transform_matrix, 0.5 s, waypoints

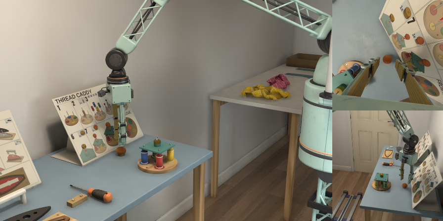R 746 540 87, 0 0 -100, 83 -55 0, 63. Base. Camera -423 1753 713, 58 -76 -29, -80 -60 -1
matrix: 0.552 0.834 0.000 0.746 0.834 -0.552 0.002 0.540 0.001 -0.001 -1.000 0.087; gripper: 0.063
base: 0.000 0.000 0.000

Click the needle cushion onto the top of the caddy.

matrix: 0.545 0.838 0.001 0.746 0.838 -0.545 -0.001 0.540 0.000 0.001 -1.000 0.041
